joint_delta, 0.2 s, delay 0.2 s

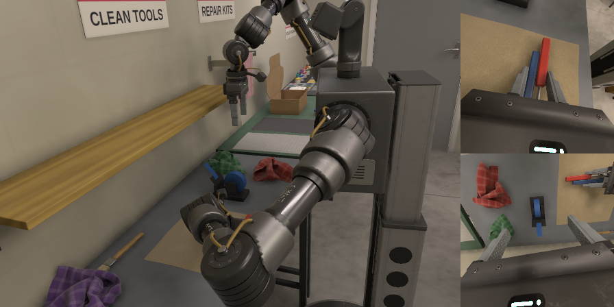R joints 153 6 -123 119 -37 44 -154, 382 -58 313, 0 0 -100, 0 100 0, 110. L joints 52 60 -72 126 -49 8 -131, 355 168 24, -10 -76 -64, -99 13 0, 34. Torso joints 734. Base. Camera 116 1007 637, 26 -89 -38, -97 -25 -8

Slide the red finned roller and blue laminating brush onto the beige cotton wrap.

L493499497491503500488494
